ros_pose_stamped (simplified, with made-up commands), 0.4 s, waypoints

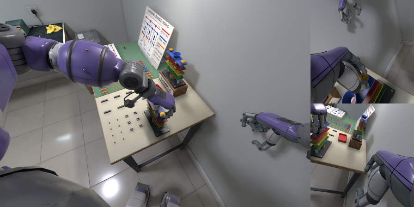R 328 -248 202, -7 16 -98, 91 42 0, 30, tips 16 16 107, 16 78 108, 6 44 74, -10 40 66. L 346 58 168, 0 1 -100, -19 98 1, 16, tips 15 -30 124, 24 -62 125, 6 -61 125, -10 -40 62. Base. Camera 95 19 605, 56 16 -82, 27 -96 0
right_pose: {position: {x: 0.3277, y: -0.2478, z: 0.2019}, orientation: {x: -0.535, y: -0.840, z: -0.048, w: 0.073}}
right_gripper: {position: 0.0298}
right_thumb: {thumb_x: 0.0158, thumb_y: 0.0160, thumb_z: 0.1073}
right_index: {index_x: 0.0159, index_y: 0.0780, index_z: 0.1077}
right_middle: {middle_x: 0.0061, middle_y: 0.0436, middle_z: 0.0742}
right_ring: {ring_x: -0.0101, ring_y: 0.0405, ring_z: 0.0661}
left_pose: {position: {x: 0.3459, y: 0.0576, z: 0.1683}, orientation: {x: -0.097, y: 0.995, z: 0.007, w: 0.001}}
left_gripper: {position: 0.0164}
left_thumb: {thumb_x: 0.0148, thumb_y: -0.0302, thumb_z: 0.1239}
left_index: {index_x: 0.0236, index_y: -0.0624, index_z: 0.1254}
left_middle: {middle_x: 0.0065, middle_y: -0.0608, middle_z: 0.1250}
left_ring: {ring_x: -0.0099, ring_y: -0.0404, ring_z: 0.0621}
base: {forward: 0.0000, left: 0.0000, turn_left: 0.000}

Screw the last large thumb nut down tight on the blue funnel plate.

right_pose: {position: {x: 0.3272, y: -0.2475, z: 0.2023}, orientation: {x: -0.535, y: -0.841, z: -0.048, w: 0.073}}
right_gripper: {position: 0.0302}
right_thumb: {thumb_x: 0.0152, thumb_y: 0.0158, thumb_z: 0.1069}
right_index: {index_x: 0.0157, index_y: 0.0781, index_z: 0.1077}
right_middle: {middle_x: 0.0061, middle_y: 0.0437, middle_z: 0.0742}
right_ring: {ring_x: -0.0101, ring_y: 0.0405, ring_z: 0.0662}
left_pose: {position: {x: 0.3454, y: 0.0583, z: 0.1692}, orientation: {x: 0.240, y: 0.971, z: 0.004, w: -0.003}}
left_gripper: {position: 0.0017}
left_thumb: {thumb_x: 0.0161, thumb_y: -0.0419, thumb_z: 0.1204}
left_index: {index_x: 0.0222, index_y: -0.0531, index_z: 0.1222}
left_middle: {middle_x: 0.0062, middle_y: -0.0544, middle_z: 0.1223}
left_ring: {ring_x: -0.0099, ring_y: -0.0409, ring_z: 0.0578}
base: {forward: -0.0001, left: 0.0001, turn_left: 0.000}
